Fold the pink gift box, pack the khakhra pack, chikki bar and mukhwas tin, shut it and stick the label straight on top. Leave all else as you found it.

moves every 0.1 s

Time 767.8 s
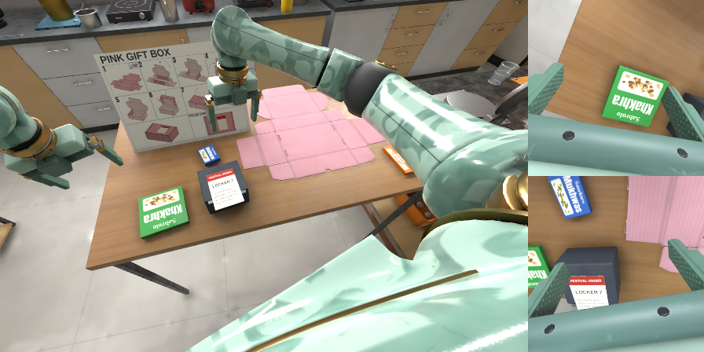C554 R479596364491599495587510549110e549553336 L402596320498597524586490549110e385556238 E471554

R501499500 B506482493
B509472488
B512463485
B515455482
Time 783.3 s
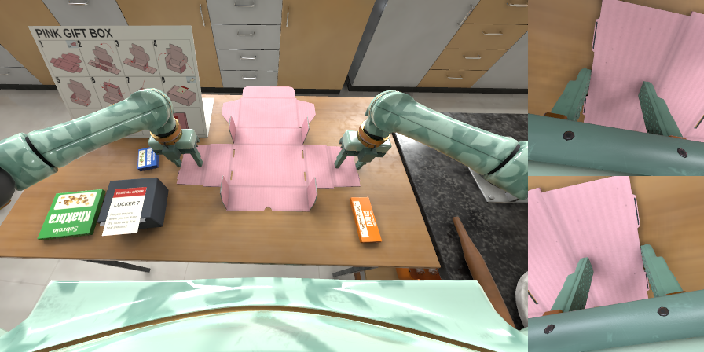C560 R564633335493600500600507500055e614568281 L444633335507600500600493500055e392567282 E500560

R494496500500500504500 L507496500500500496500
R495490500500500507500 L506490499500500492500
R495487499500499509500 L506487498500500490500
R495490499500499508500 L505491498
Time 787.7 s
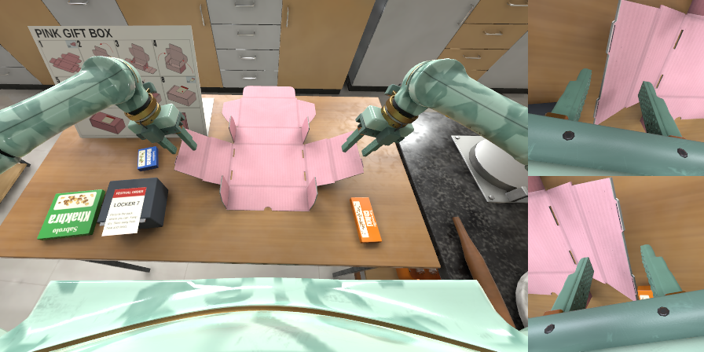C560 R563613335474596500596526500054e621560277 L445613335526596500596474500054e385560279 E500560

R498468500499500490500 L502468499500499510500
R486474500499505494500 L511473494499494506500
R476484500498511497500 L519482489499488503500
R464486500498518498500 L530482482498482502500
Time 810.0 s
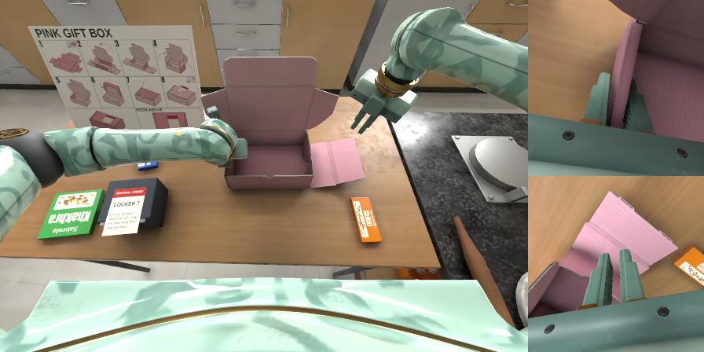C560 R560599342492599507577511437010e618547286 L475628342499587550600499503016e408567294 E500560

R528517506503461507500
R527516505503463507500
R522513504502470506500
R516509503502478504500
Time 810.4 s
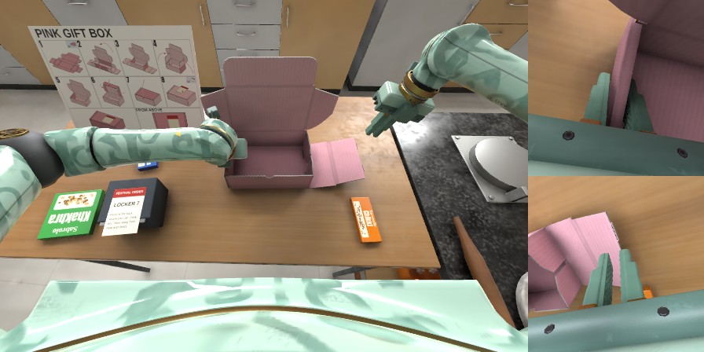C560 R572606344479598502597521488010e621552281 L475628342499587550600499503016e408567294 E500560

R508505501501488502500
hold
hold
hold
hold
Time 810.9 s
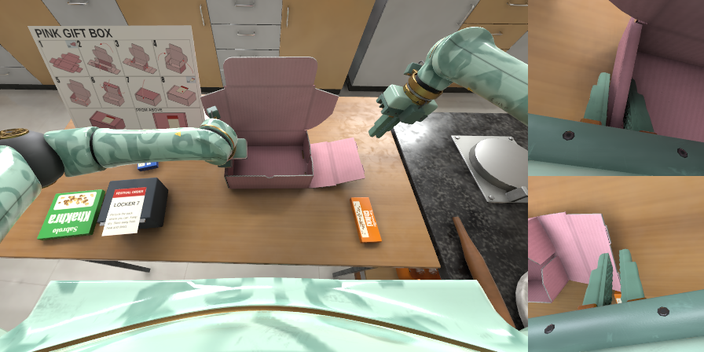C560 R575608345476597499597524503010e621553280 L475628342499587550600499503016e408567294 E500560

hold
L500499499
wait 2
L499500499
hold
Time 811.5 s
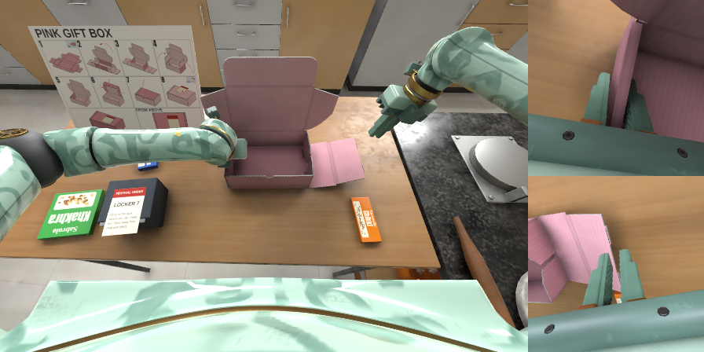C560 R575608345476597499597524503010e621553280 L475628342499587550600499503016e408567294 E500560

R501502499
R502512497500501502500 L500499500
R502523496500502504500 L500498500500500500484
R500528496500501505500
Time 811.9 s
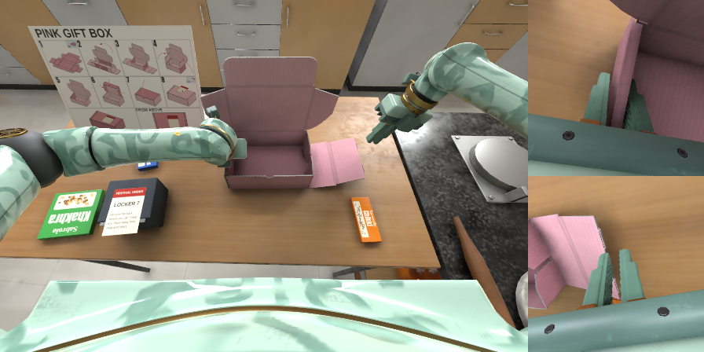C560 R576615344472596499596528501010e622556279 L475627342499587550600499503009e408567294 E500560

R497527498501501505500
R494519500501500504500 L500500500
R491510500500500504504
R486499499500500505500
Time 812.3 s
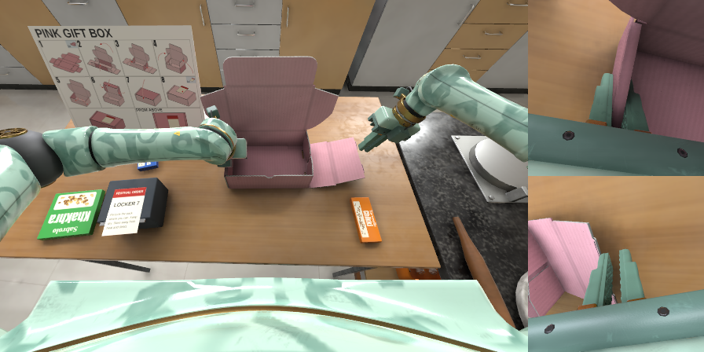C560 R573622344466594499594534501010e620561278 L475627342499587550600499503009e408567294 E500560

R482490500500500507514
R480482500500500508500
R478476499500500508512
R474474499500500508500
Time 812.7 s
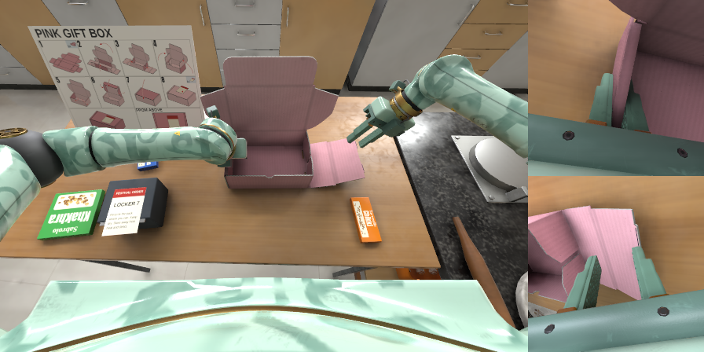C560 R563613344455589499589545501036e620560279 L475627342499587550600500503009e408567294 E500560

R469475500501501507512
R464479500504502502500
R460483499508504497512
R459489499513506492500
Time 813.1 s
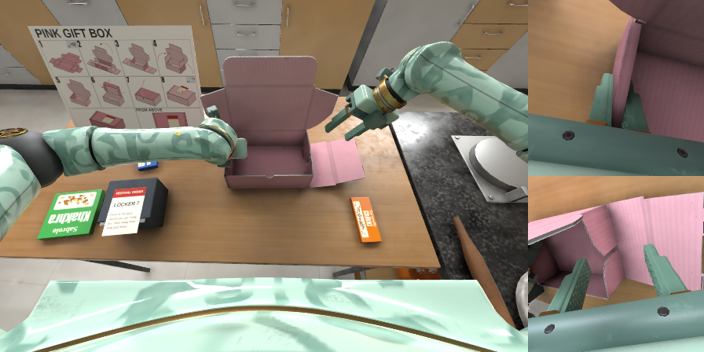C560 R547605343455589510589545501060e618559281 L475627342499587550600500503009e408567294 E500560

R461495499517508488508
R465503499519508488500
R470511500519507489500
R478516500516505491500
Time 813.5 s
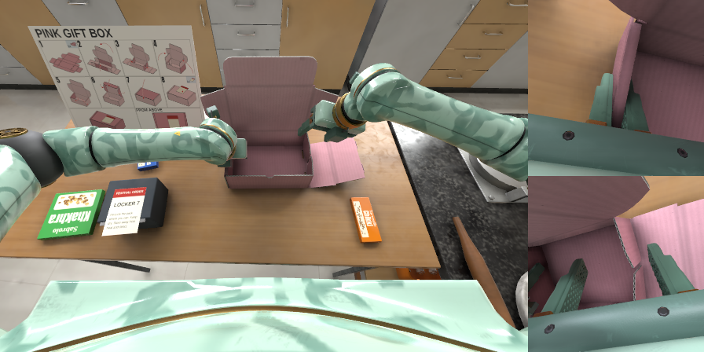C560 R533607343471589536595530501068e612563287 L475627342499587550600500503009e408567294 E500560

R484519500512503492500
R490522500508502491500
R494522500506501490497
R498522499503501490500
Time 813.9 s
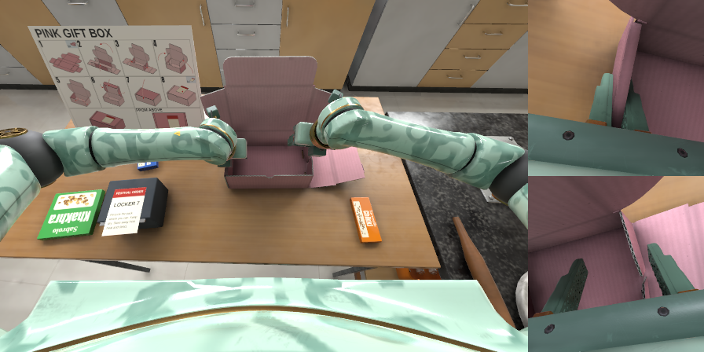C560 R528616343484586549599517502068e604569289 L475627342499587550600500503009e408567294 E500560

R502523499501500491500
R505521500500500492500
R506518500500500493471
R507513499500500494500
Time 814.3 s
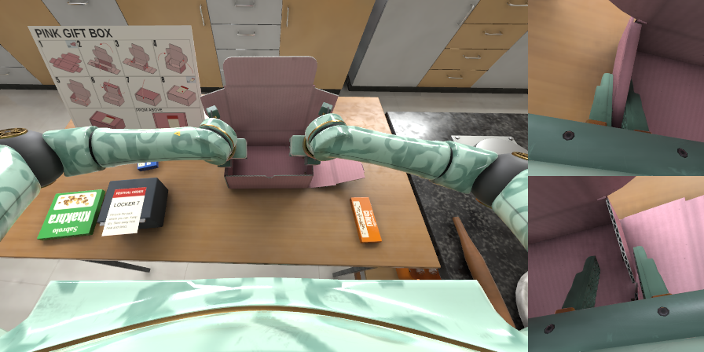C560 R530626343497587550600503501039e600573290 L475627342499587550600500503009e408567294 E500560

R506507499500500495485
R506503499
R505500500500500499476
R504499500
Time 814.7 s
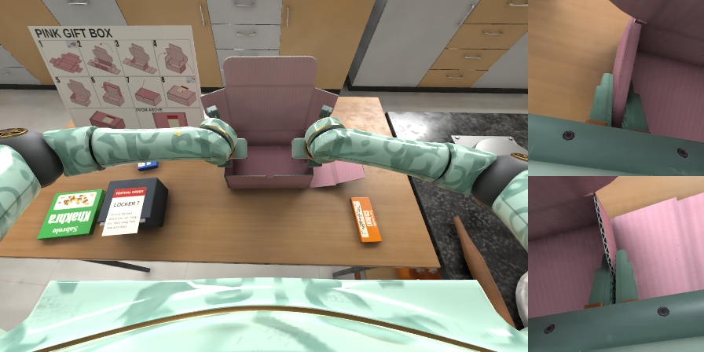C560 R532627343500587550600500501003e600573289 L475627342499587550600499503009e408567294 E500560

R502498500
hold
hold
hold
R501499500500501500518
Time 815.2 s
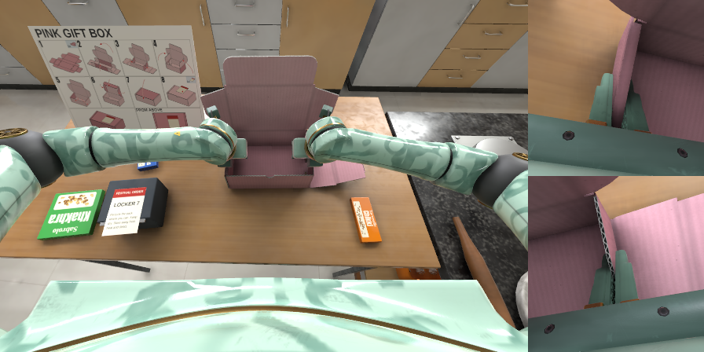C560 R532627343499587550600500502002e600573289 L476627342499587550600499503009e408567294 E500560

hold
hold
hold
R500498500
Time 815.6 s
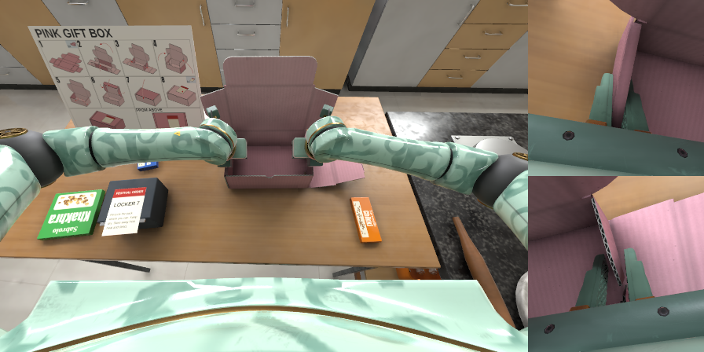C560 R532627343500587550600500501020e600573289 L475627342499587550600500503009e408567294 E500560

R500496500
R500490498
R500483495500500500503
R501474492
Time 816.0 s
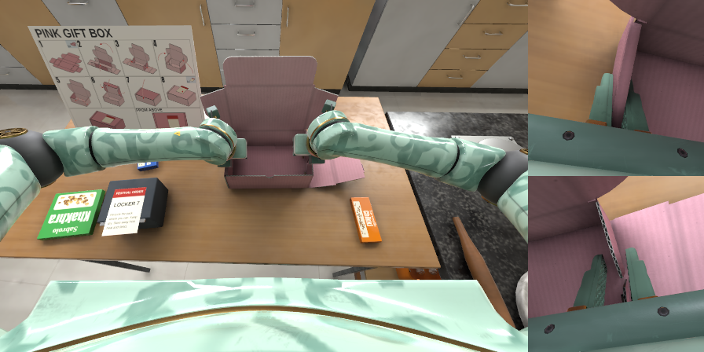C560 R533621342500587550600500501023e601571290 L475627342499587550600500503009e408567294 E500560

R503463490
R512463491499500502491
R528474495496500504500
R539482498493499506500
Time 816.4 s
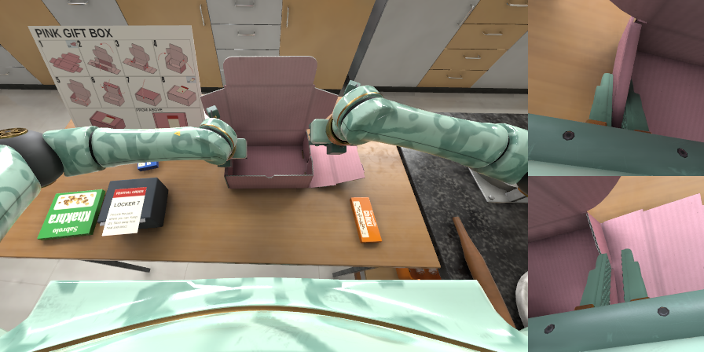C560 R541608339496588546600504501014e609564288 L475627342499587550600500503009e408567294 E500560

R543487500492499506500
R543493502489499506496
R543498504485498507500
R543503507482498507500
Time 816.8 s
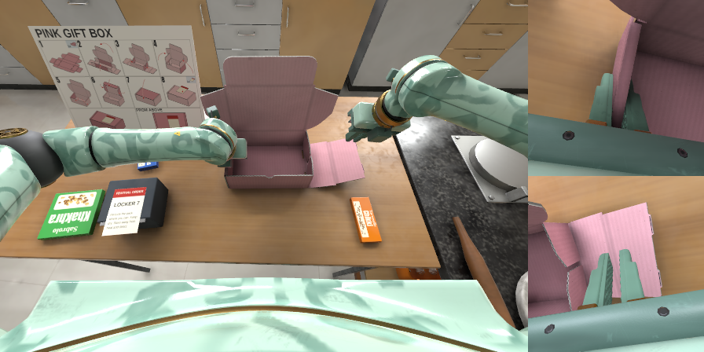C560 R560606341486595528599514502010e622556278 L475627342499587550600500503009e408567294 E500560

R542507508479497507500
R536507508481497507500
R527506506485497506500
R517503503490498503500
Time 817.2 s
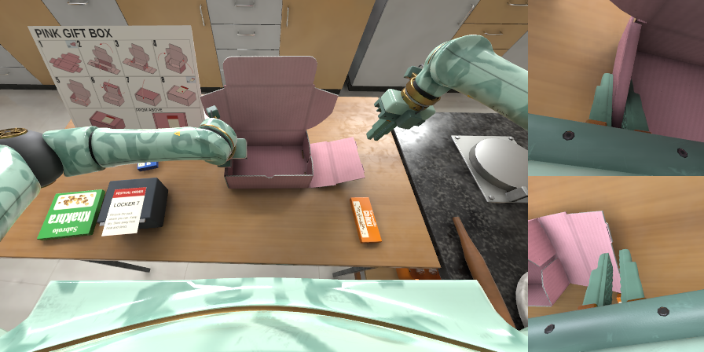C560 R575609344476597502597524501010e623554278 L475627342499587550600500503009e408567294 E500560

hold
R501500499
hold
R500500499500500500500
hold
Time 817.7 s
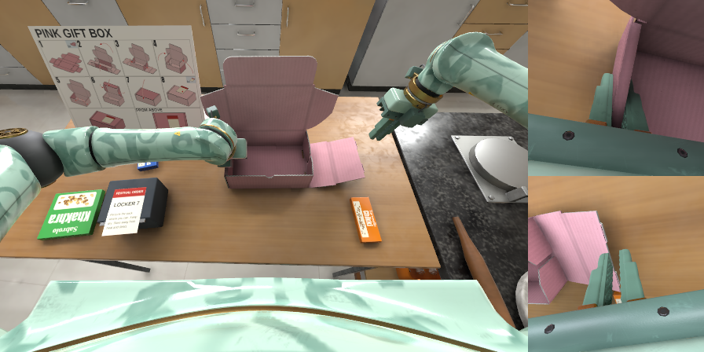C560 R576609344476597500597524501010e622554279 L475627342499587550600500503009e408567294 E500560

hold
R502512500
R504524500
R505527500
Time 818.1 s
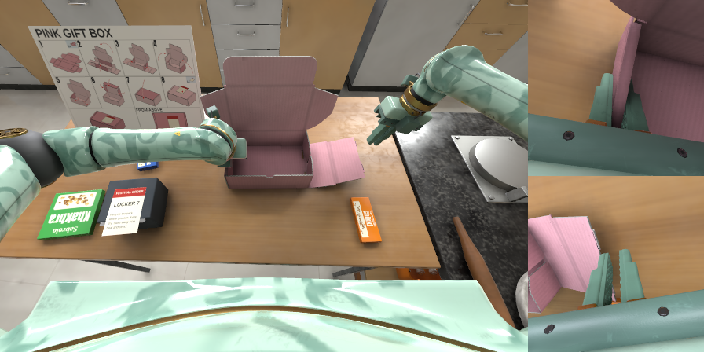C560 R577616344476597499597524501010e622556279 L475627342499587550600500503009e408567294 E500560

R504525499
R500524499
R495521500
R488512500501500504500
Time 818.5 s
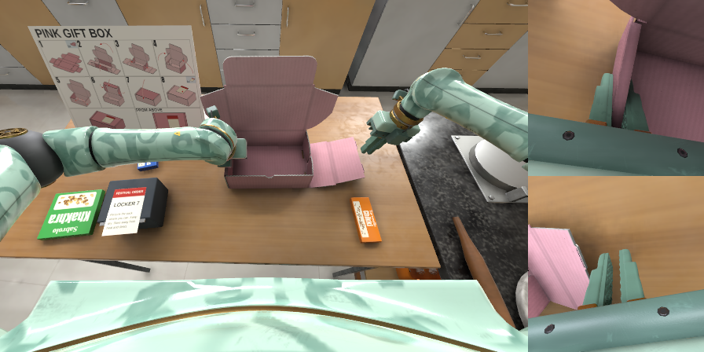C560 R576626344475597499597525501010e620561279 L475627342499587550600500503009e408567294 E500560

R483500500501500508504
R483486500500500510500
R485476499500500511510
R481472499500500510500 L501500500500500500500
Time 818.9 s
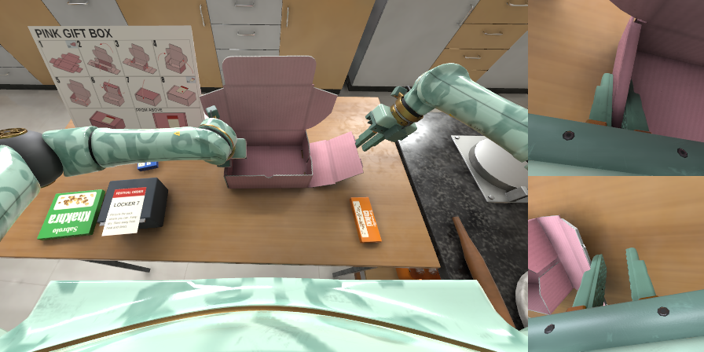C560 R569619344461592500592539501024e620561278 L475627342498587550600500503009e408567294 E500560

R478473499500500509512
R473474500500500509500
R468476500500501507512
R463479500504502502500
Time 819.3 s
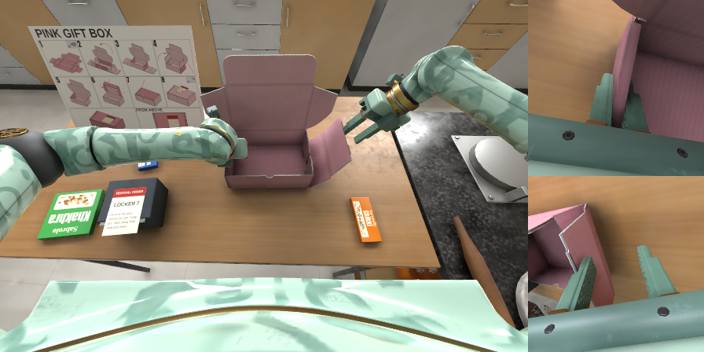C560 R556608344451587501587549501048e619560280 L475627342498587550600500503009e408567294 E500560

R459483500508504497512e495495508
R458489499513506492500
R461496499517508488508
R465504499519508488500
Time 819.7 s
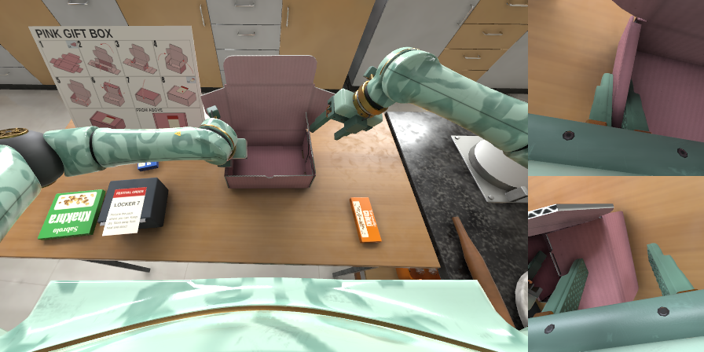C560 R538605344465590525593536501068e616559284 L475627342499587550600500503009e408567294 E500560

R471511499518506489500
R477516499515505491500
R483520500512503492500
R489522500509502491500
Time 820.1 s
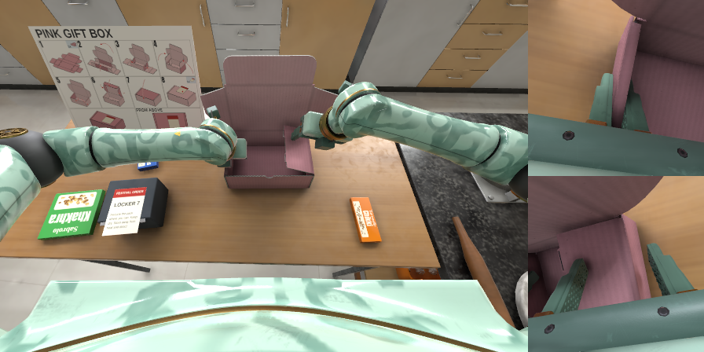C560 R529612343479586547597523501068e608565288 L475627342499586550600500503009e408567294 E500560

R494524499505501489497
R499525499502500489500
R503526500501500490489
R506523500500500492500
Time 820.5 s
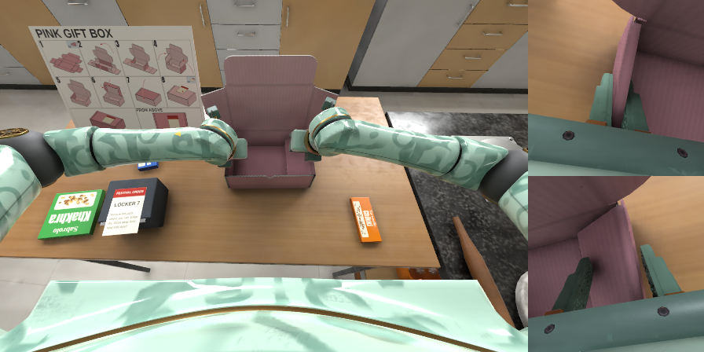C560 R528622343492586550600509501054e601571290 L475627342499586550600500503009e408567294 E500560

R508520499499500493485
R508514500500500493500
R507508500500500494485
R506504500
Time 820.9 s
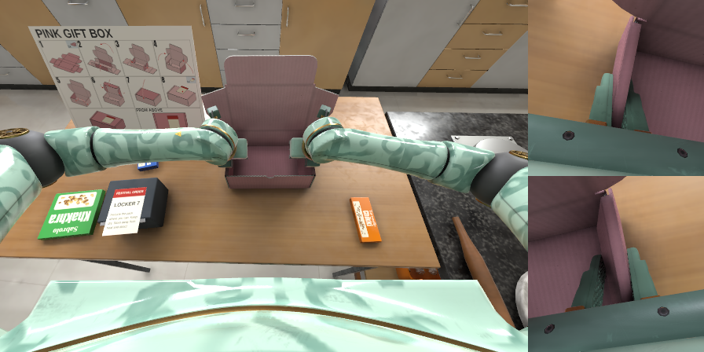C560 R530627343498586550600501502026e599573290 L476627342499586550600500503009e408567294 E500560

R508502500500500498490
R508501500500500498490
R507501500499501498490
R505502501499501498490
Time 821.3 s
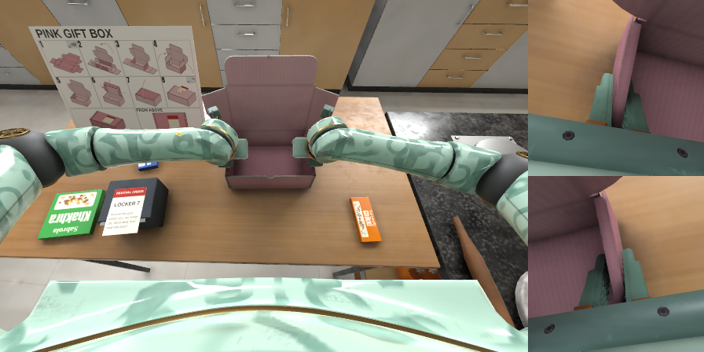C560 R532626343497586550600502501014e601572289 L476627342499586550600500503009e408567294 E500560

R504502501500500497492
R503502500500500497493
R502502500499500499495
hold
hold
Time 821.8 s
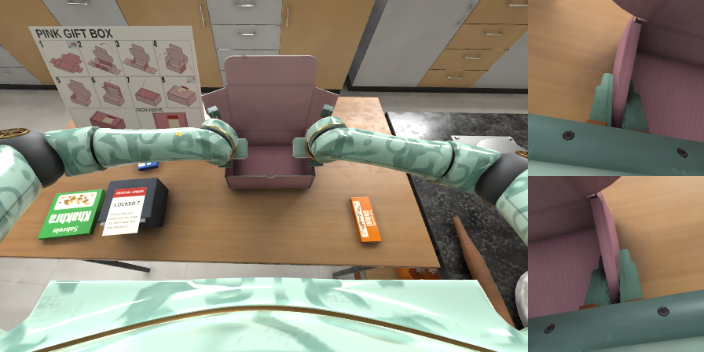C560 R532626343499586550600500502009e600572290 L476627342499586550600500503009e408567294 E500560

R501503500499501500509
R501505500
R501507500
R501509500
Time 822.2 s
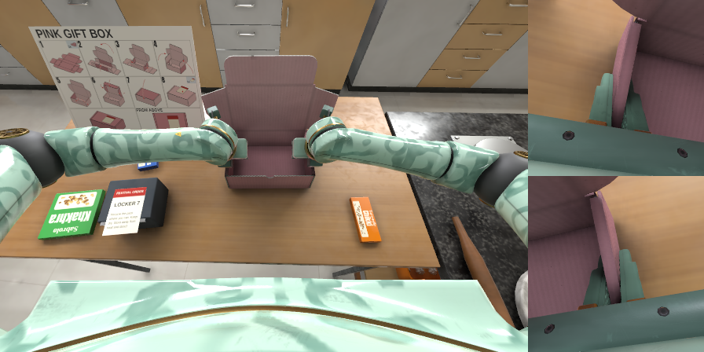C560 R532627343499587550600500502010e600572290 L476628342499586551600500503009e408567294 E500560

R502512500500500500500
R502513500
R502514501
R502514502
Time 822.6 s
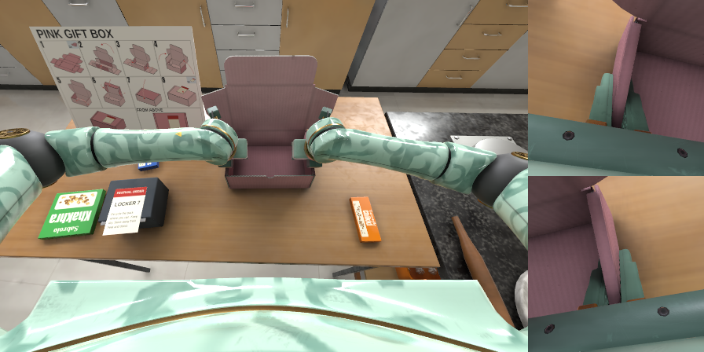C560 R532629344499588548600500502010e600573290 L476628342499586550600500503009e408567294 E500560

R502514503
hold
hold
R502514504504501499510
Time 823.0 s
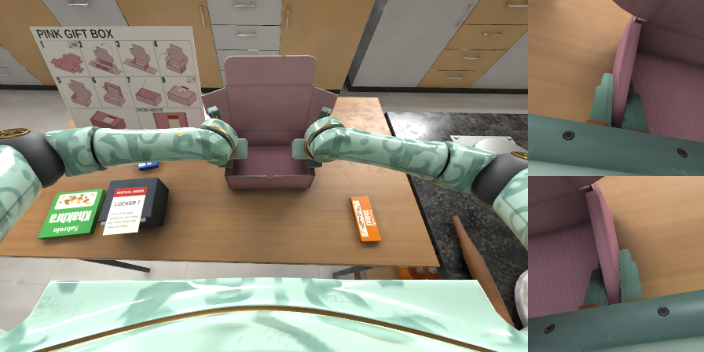C560 R532629343499588547600500502010e600573290 L476628342499586550600500503009e408567295 E500560

R502514504504501499506
R502515504
hold
hold
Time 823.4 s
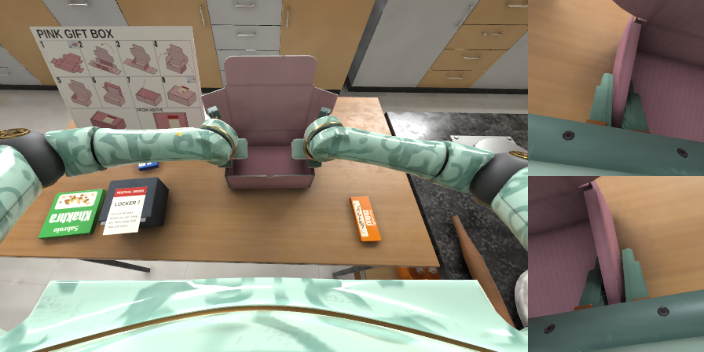C560 R532630343499589545600500502016e599573291 L476628342499586550600500503009e408567295 E500560

hold
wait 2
R503500504506501500510 L500497502499501500517
R503486503506501500514 L500494502499502500521
R501474498 L501483496
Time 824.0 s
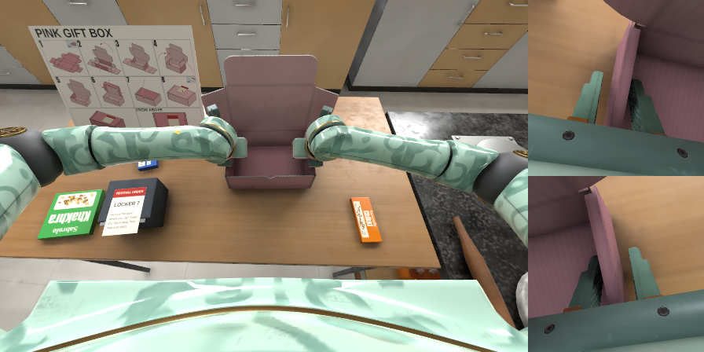C560 R533627343500588547600500501030e600572290 L475626342499587550600500502030e408566294 E500560

R500468489 L500473488e495485504
R500469487 L500469485e494482505
R499473489501501500506 L500470487500499500506
R500475491498512502500 L500475491497493499500
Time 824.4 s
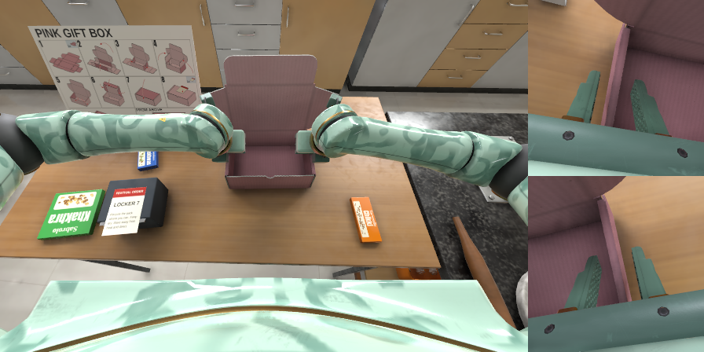C560 R533614338500587550600500500036e603567291 L476613337500586550600499502036e405559296 E500560

R500477492495524506500 L500480493495486497500
R500484495494531508500 L500488495493482495500
R500493498493535508500 L500494498492479495500
R500497499492536508500 L500497500492478495500
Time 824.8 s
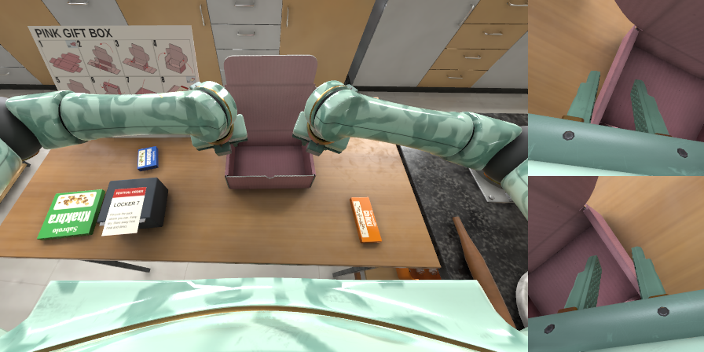C560 R533608336508590542593509464036e598563296 L475608335495590542597495523036e408554299 E500560

R500498499493535509500 L500499499493479495500
R499498499495529507500 L500498499493479495500
R500498500496521505500 L500498499493480495500
R500499500498511503500 L500499500496488497500
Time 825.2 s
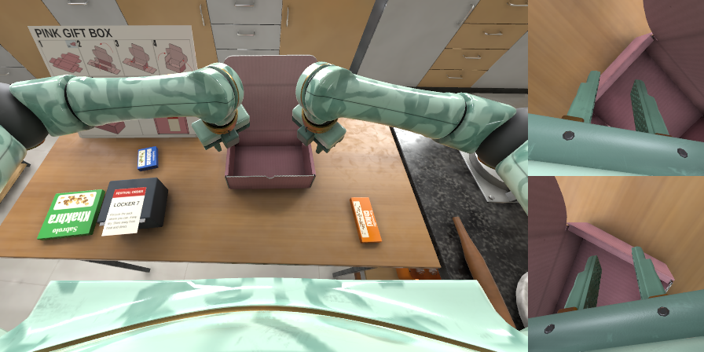C560 R533607336514595528565513425036e594559300 L476607335490595529583492555036e411551301 E500560

hold
hold
hold
B499505505
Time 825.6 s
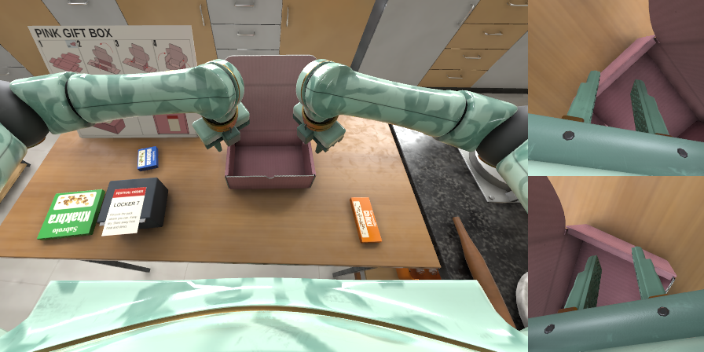C560 R533607336514596526560513421036e594558300 L476607335490596527579491560036e412551301 E500560

B496514515
L498500499500500499500 B493524526
B491532536
B488539543
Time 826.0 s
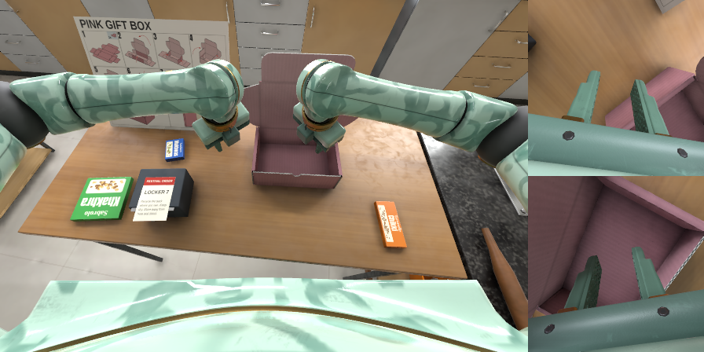C560 R533607336514596526560513421036e598558299 L476607335490596527579491560036e415551303 E500560

B486544549
B485548552
B485549554
B486547552
